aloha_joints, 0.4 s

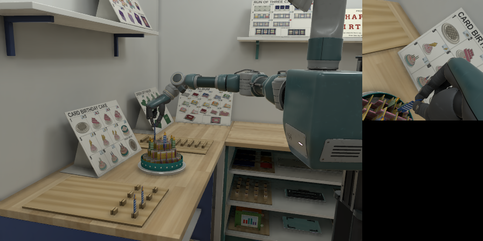R joints 77 87 -78 64 119 -58 -48, 497 -603 205, 7 3 -100, 96 28 7, 0, tips 15 39 124, 16 52 126, 6 44 69, -10 41 61, -21 40 55. Torso joints 686. Base. Camera 395 751 504, -1 -98 -20, -100 1 2
[1.341, 1.513, -1.358, 1.116, 2.077, -1.019, -0.836, 0.00, 0.015, 0.039, 0.124, 0.016, 0.052, 0.126, 0.006, 0.044, 0.069, -0.010, 0.041, 0.061, -0.021, 0.040, 0.055, 0.686, 0.000, 0.000, 0.000]

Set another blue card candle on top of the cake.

[1.320, 1.528, -1.369, 1.147, 2.082, -0.965, -0.821, 0.00, 0.016, 0.045, 0.123, 0.017, 0.047, 0.124, 0.006, 0.044, 0.069, -0.010, 0.042, 0.061, -0.021, 0.040, 0.055, 0.686, 0.000, 0.000, 0.000]
